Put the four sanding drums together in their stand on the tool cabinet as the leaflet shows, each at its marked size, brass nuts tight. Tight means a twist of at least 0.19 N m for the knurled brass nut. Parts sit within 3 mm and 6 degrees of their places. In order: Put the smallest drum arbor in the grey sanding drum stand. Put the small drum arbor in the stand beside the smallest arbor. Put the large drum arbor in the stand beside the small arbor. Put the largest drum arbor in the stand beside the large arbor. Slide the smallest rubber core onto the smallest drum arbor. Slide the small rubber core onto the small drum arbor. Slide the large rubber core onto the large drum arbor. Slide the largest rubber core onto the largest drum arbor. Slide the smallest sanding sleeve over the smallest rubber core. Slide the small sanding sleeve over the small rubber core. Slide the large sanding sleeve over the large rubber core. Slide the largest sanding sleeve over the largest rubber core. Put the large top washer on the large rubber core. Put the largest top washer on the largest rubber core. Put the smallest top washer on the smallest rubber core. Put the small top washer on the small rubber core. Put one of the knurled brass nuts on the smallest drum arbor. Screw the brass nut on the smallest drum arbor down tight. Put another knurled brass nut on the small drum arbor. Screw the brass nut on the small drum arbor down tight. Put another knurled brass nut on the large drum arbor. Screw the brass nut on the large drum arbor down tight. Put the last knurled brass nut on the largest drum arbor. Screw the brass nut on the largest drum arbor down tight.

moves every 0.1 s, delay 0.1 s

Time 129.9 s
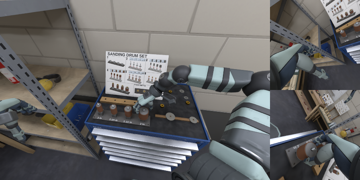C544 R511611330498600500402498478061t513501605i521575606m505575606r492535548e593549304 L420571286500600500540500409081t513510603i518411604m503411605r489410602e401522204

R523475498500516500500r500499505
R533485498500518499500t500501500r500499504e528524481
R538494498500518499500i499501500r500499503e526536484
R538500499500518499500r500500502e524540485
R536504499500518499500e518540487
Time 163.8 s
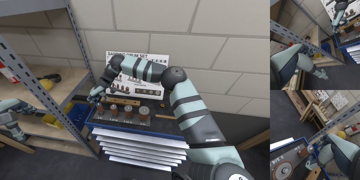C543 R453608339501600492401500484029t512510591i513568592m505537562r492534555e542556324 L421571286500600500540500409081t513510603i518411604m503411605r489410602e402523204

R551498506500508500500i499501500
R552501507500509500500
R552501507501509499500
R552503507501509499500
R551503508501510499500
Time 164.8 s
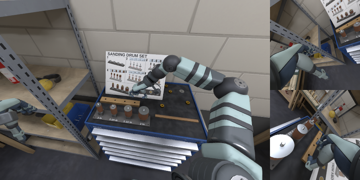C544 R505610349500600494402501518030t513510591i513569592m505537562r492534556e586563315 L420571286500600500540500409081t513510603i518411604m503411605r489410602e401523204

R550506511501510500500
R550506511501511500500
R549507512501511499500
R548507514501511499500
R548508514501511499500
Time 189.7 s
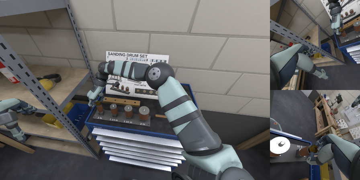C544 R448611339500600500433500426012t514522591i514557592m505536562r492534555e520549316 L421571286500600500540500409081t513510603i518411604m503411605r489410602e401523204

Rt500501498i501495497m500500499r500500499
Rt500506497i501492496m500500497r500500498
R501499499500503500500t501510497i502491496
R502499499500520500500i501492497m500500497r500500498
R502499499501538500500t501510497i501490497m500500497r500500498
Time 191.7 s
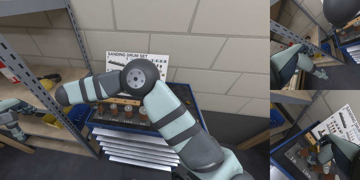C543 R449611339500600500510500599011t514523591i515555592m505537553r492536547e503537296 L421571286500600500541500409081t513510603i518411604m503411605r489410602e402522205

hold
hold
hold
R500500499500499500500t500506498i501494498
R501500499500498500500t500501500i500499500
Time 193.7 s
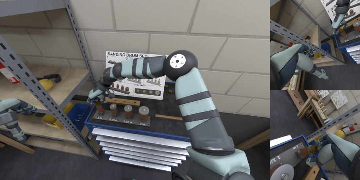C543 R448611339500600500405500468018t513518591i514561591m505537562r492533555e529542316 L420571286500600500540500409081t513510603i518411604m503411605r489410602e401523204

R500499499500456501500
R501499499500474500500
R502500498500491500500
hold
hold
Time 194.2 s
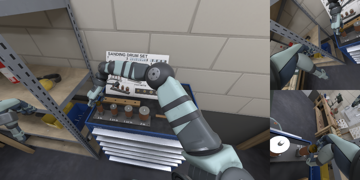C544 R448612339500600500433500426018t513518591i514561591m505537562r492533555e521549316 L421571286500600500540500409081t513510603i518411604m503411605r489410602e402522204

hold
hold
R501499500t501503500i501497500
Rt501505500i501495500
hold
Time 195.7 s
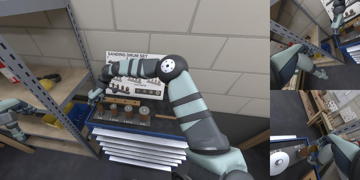C543 R448611339500600500404500473010t513523590i515555591m505537557r492533552e533540315 L421571286500600500540500409081t513510603i518411604m503411605r489410602e401523204

R501500499500547500500m500500498r500500498
R501500499500547499500m500500498r500500498e496488491
R501500499500547499500
R501499498501547499500
R501499498501547499500m500501498r500501499
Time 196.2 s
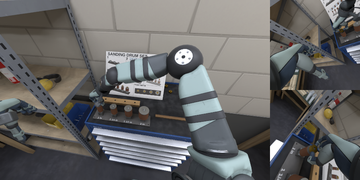C543 R448612339500600499414500551010t513523591i515555591m505537554r492533549e532534311 L421571286500600500540500409081t513510603i518411604m503411605r489410602e401523204

R501499498501548500500
R500499498500548500500
R500500499500547499500
R501500498500544499500t503510496r500501499
R501499497500528500500
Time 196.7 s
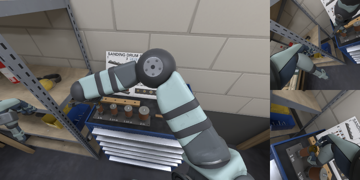C543 R448612339500600500494500600011t513523591i515555591m505538552r492534548e505535297 L421571286500600500540500409081t513510603i518411604m503411605r489410602e401522204

R501500498500510500500
R502500499t502508496i501491496r500501499
Rt501505498i500495498
Rt501504498
hold
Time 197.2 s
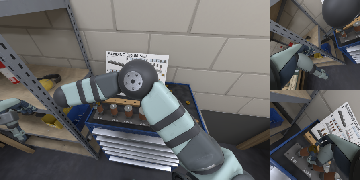C543 R448612338500600500511500599011t514523591i515555591m505538552r492536547e502537295 L421571286500600500540500409081t513510603i518411604m503411605r489410602e401522204

Rt501502499i501497499
R501499499500499500500t500501500i500499500
Rt500499500i500501500
R502500500500499500500
R502500500500490500500t500498500
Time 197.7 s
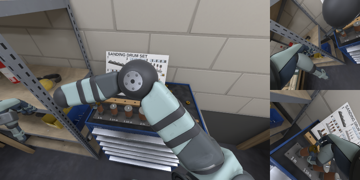C543 R448611338500600500510500600012t514522591i514556592m505538552r492536546e502537295 L421571286500600500540500409081t513510603i518411604m503411605r489410602e401522204

R501499500500472500500i500501500e529491518
R502499500500459501500t499494501i499504500
R503499500500454501500t499496500
R503499500500453501500m500499502r500499502
R501499500499453501500t500500499m500500505r500499504
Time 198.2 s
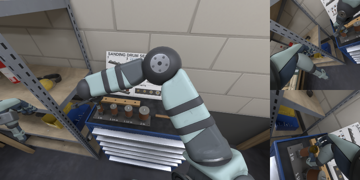C543 R448612339500600500456500590019t514517591i514560592m505538552r492536546e519532304 L421571286500600500540500409081t513510603i518411604m503411605r489410602e401522204

R500500500499453500500m500500506r500499504
R500500500500453500500m500500505r500499505
R501499500500453501500m500500504r500499505
R501499500499454501500m500499504r500499504
R501499500499454501500
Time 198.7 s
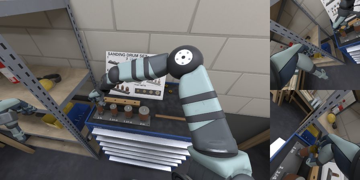C543 R448612339501600501403500523019t514517590i514561592m505537559r492534553e534536313 L420571286500600500540500409081t513510603i518411604m503411605r489410602e401523204

R501500500499453501500r500500501
R501500500500453501500r500500501
R500500499500454500500
R501500498500463500500
R501499498500481500500
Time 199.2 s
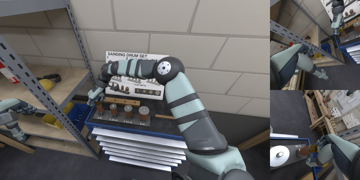C544 R448612339500600501426500433019t514517590i514561592m505536562r492534555e521548316 L421571286500600500540500409081t513510603i518411604m503411605r489410602e401522204

R502499498
hold
hold
R501499499500500500500
Rt500501500i500498500
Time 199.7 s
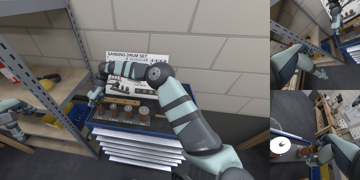C543 R448611339500600501433500426019t514517590i514561592m505536562r492534555e520549316 L421571286500600500540500409081t513510603i518411604m503411605r489410602e401523204

Rt501505500i501495500
R500500499i501495500
R501499499i501495500
R502499499t500503500i500500499
Rt500501500i500501500
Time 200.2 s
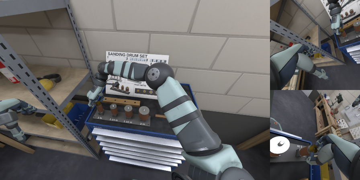C543 R448612339500600501433501426012t514521590i515556592m505536562r492534555e520549316 L421571286500600500540500409081t513510603i518411604m503411605r489410602e401523204

Rt500501499i501496498r500500499
Rt500504498i501491497m500500498r500500498
R502499499500502500500t501508497i502488495m500500497r500500497
R502499499500518500500
R502499499500536500500t501510496i502489496m500500497r500500498
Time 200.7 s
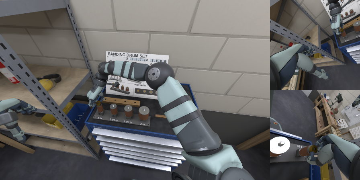C544 R448612339500600500429501429011t514522590i515554591m505536560r492534553e523547316 L421571286500600500540500409081t513510603i518411604m503411605r489410602e401523204

R503499499500545500500r500500498e533482501
R503499499500547500500m500500497r500500498
R503499499500547499500r500500498
R502500499501547499500
R501500498501548499500m500500498r500500498
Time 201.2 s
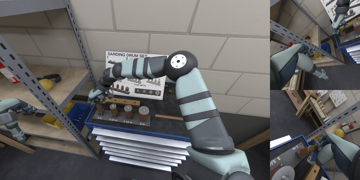C543 R448611339500600500400500498010t514523591i515555592m505536556r492534551e534539315 L421571286500600500540500409081t513510603i518411604m503411605r489410602e401523204

R501500498500547500500
R501500498500547500500e475491486
R501500498500547499500m500501498r500501499
R501500498500547499500
R501500498501548499500
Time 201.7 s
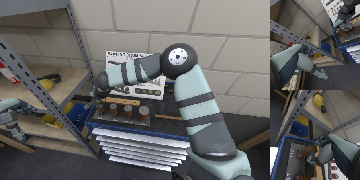C543 R448611339500600500443500582010t514523591i515555592m505537554r492534548e521532305 L421571286500600500540500409081t513510603i518411604m503411605r489410602e401522204

R500500498500548499500r500501499
R500500498500546499500
R501500498500530499500
R501500497500511500500
hold
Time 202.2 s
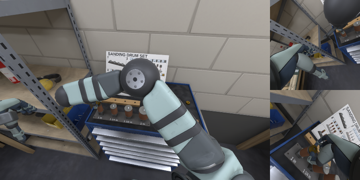C543 R448611339500600501510499599011t514523591i515555592m505537553r492536547e503537296 L421571286500600500541500409081t513510603i518411604m503411605r489410602e402522205

hold
hold
hold
R500500499
R500501499
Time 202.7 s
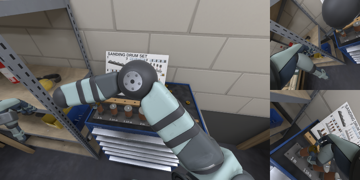C543 R448611338500600501511499599011t514523591i515555592m505537553r492536547e502537295 L421571286500600500540500409081t513510603i518411604m503411605r489410602e401522204

hold
hold
hold
Rt502508497i501491496
R501501499499499500500t501503499i500496499
Rt500499500i500500501
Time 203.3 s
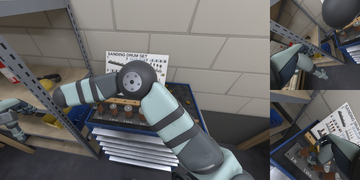C543 R448611339500600501511499599011t514523591i515555592m505537553r492536547e502537295 L421571286500600500540500409081t513510603i518411604m503411605r489410602e401523204

R501500499500496500500i500501500
R501500499500480500500e521493514
R502500500500462500500t500499500i500501499
R503499501500455501500t499497500i500502499
R503499500499454501500t499494500i499506500m500499502r500499502
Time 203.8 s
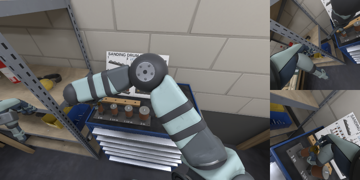C543 R448612339501600500480500598013t514521591i515557592m505537553r492536547e512534301 L421571287500600501540500409081t513510603i518411604m503411605r489410602e402522205

R502499500499453501500t499496500i499505500m500500505r500499504
R501499500500453501500t500499500i499503500m500499506r500498505
R500499500500453501500m500499506r500499505
R500499500500453501500m500500505r500500504
R501500500499453501500r500500503
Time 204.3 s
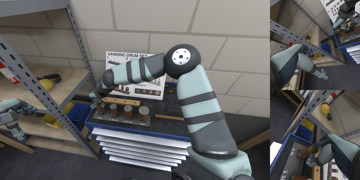C543 R448612338501600500411500546019t513517591i514562592m505536559r492534552e532534311 L420571286500600500540500409081t513510603i518411604m503411605r489410602e401523204

R502500501499453501500
R501499501500454501500
R500499499500454501500
R500500499500454500500
R501500499500457500500
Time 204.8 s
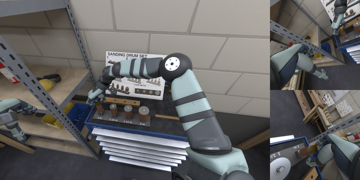C544 R447612339500600500408500460019t513518591i514562592m505537562r492534555e529543316 L420571286500600500540500409081t513510603i518411604m503411605r489410602e401523204

R501500498500473500500
R502500498
R503499498499499500500
hold
R502499499500500500500
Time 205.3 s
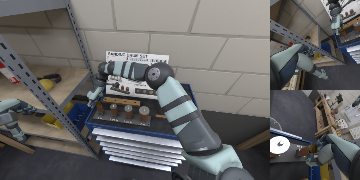C543 R448612338500600500433500426019t513518591i514562592m505537562r492534555e520549316 L421571286500600500540500409081t513510603i518411604m503411605r489410602e401523204

Rt500501500i500498500
Rt501505500i501495500
R502499500
Ri501495500
R502499499i500495500
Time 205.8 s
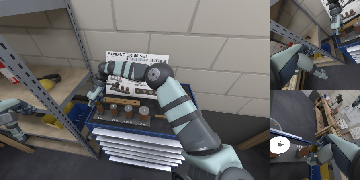C544 R448612339500600500433500426014t514521591i514558592m505537562r492534555e520549316 L421571286500600500540500409081t513510603i518411604m503411605r489410602e401523204

Rt500499500i500499500
Rt500501499i500496498m500500499
Rt500506497i501493496m500500497r500500498
R502500499500503500500t501509496i502490495
R502500499500520500500i502492496m500500497r500500497
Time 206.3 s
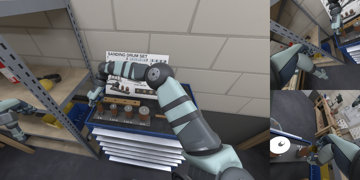C544 R448612338500600500432500427011t514522590i515555591m505537560r492534554e521549316 L421571286500600500540500409081t513510603i518411604m503411605r489410602e401523204

R502499499500538500500t501510496i502490496m500500497e530483502
R503499499500546500500r500500498
R503499499501547499500m500500497r500500498
R502499499501547499500i501489496r500500498
R501500499500547500500
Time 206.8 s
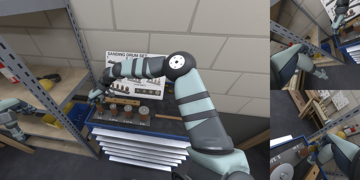C543 R448611339500600500400500500010t514523590i515555591m505537556r492534551e534539315 L421570286500600500540500409081t513510603i518411604m503411605r489410602e401522204

R501500498500547500500m500500498r500500498e496489492
R502500498500547499500
R502500498500547499500
R501500498501547499500m500501498r500501499
R500500498501547499500
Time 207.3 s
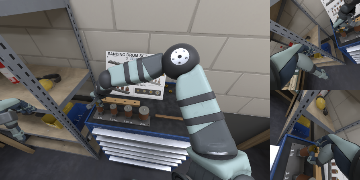C544 R448612338500600500431500572010t514523590i514555592m505537554r492534549e529533309 L421570286500600500540500409081t513510603i518411604m503411605r489410602e401522204

R501500498500548499500
R501500498500548499500i502489495r499501499
R501500498500544499500
R500500497500528500500
hold
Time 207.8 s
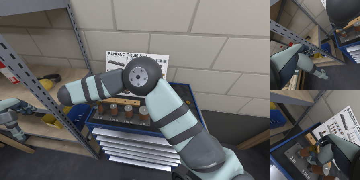C543 R448611339500600501510499600011t514523590i514555592m505538552r491535547e503537296 L421571286500600500541500409081t513510603i518411604m503411605r489410602e402522204

hold
R502500499
hold
hold
hold
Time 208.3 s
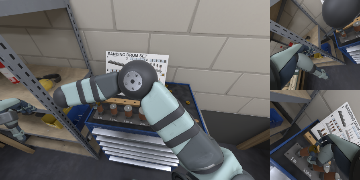C543 R448612338500600501511499599011t514523590i514555592m505538552r491535547e502537295 L421570286500600500540500409081t513510603i518411604m503411605r489410602e401522204

hold
Rt501508497i502491496
R501500499500499500500t500503499i500496499
Rt500499500i500500501
R501500499499496500500i500501500
R502500500499480500500t500499500
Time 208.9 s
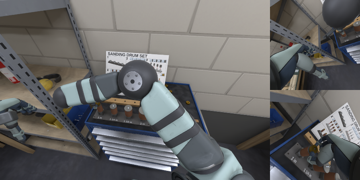C543 R448612338500600500509499600012t514522591i514556592m505538552r491535547e502537295 L421570286500600500540500409081t513510603i518411604m503411605r489410602e401522204

R502499500500462501500t500499500i500501499
R503499500500455501500t500497500i500502499
R503499500500454501500t499494500i499505500
R502499500500453501500t499496500
R501499500500453501500t500499500m500500502r500500501
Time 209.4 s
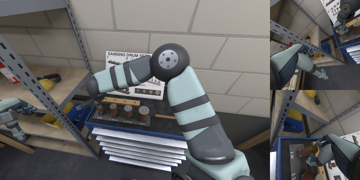C543 R448612338500600500440500580019t514518591i514560592m505538552r491535547e521531305 L421570286500600500540500409081t513510603i518411604m503411605r489410602e401522204

R500500500499453501500m500499505r500499504
R500500501499453500500r501498505
R501499501500453501500m500500505r501498505
R501499500500453501500i500499500m500500505r500500504
R501499500500454501500r500500503
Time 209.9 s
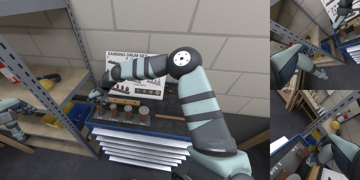C544 R448612338500600500400500494019t514518591i514562592m505537559r492533553e533538314 L420570286500600500540500409081t513510603i518411604m503411605r489410602e401522204

R501500500499454501500m500499503
R501500500499454500500m500500502
R501500499500457500500m500500501
R501500498500473500500
R502500498500491500500
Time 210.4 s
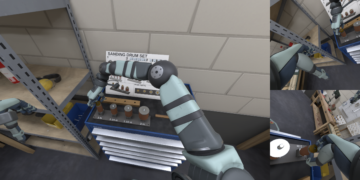C544 R448612339500600500432500427018t514518591i514561592m505537562r492534555e521549316 L421571286500600500540500409081t513510603i518411604m503411605r489410602e402522204

hold
hold
hold
hold
hold
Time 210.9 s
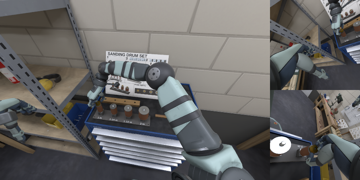C543 R448612339500600500433500426018t514518591i514561592m505537562r492534555e520549316 L421570286500600500540500409081t513510603i518411604m503411605r489410602e401522204

R501499500
hold
hold
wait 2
Rt500503500i500496500
R501499498t501505500i501495500
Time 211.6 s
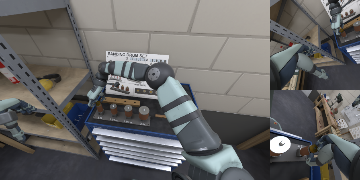C543 R448612339500600500432500426017t514518591i514560592m505537562r492534555e520549316 L421570286500600500540500409081t513510603i518411604m503411605r489410602e401522204

Ri501495500
Ri500500499
Rt500498500i500499499
Rt500501499i501495498m500500499r500500499
Rt500506497i502490496m500500497r500500498
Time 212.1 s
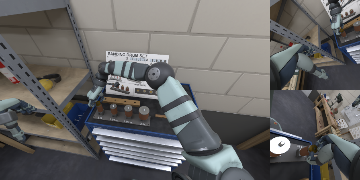C544 R448612339500600500432500426013t514521591i514557591m505537562r492534555e520549316 L421570286500600500540500409081t513510603i518411604m503411605r489410602e401522204

R502500499500503500500t501509497i502489496
R502500499500519500500m500500497r500500498
R502499499500537500500i501492497m500500497r500500498
R503499499500546500500i501493498r500500498e532481500
R503499499500547500500t501508497i501491497m500500497r500500498
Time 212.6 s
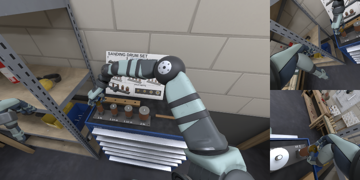C544 R448612339500600500410500457011t514522590i515555591m505537558r492534552e527544316 L421571286500600500540500409081t513510603i518411604m503411605r489410602e401522204

R503500499501547499500t501509497i501490496r500500498
R501500498501547499500t502509496m500500498r500500498
R501500498500547500500m500500498r500500498
R501500498500547500500m500500498r500501498e485489489
R502500499500547499500
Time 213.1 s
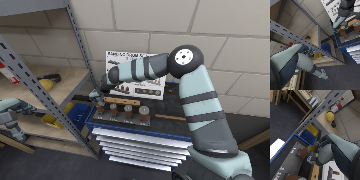C543 R448612339500600500410500543010t514523590i514555591m505537554r492534549e534535312 L421570286500600500540500409081t513510603i518411604m503411605r489410602e401522204

R502500499501547499500
R501500498501548499500t501509496m500501499r500501499
R500500498500548499500
R500500498500547499500
R501500498500544500500
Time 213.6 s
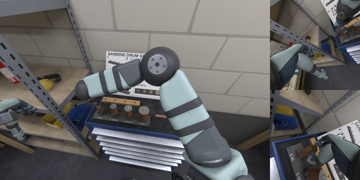C543 R448612339500600500477500597011t515523590i514555592m505538553r492535547e515532302 L421571286500600500540500409081t513510603i518411604m503411605r489410602e401522204

R501500497500528500500
R501500498500510500500
hold
Rt501507497i502491496r500501499
Rt500504498i501494497
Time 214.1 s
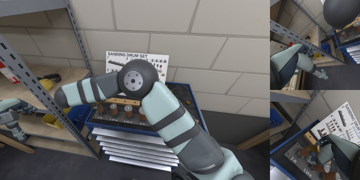C543 R448612338500600500511500599011t515523590i514555592m505538553r492536547e502537295 L421571286500600500540500409081t513510603i518411604m503411605r489410602e401522204

Rt500503499i501495498
Rt500502499i500497499
R501500499500499500500t501500500i500499500r500499501
Rt500499500i500500501
R502499500500499500500i500501500
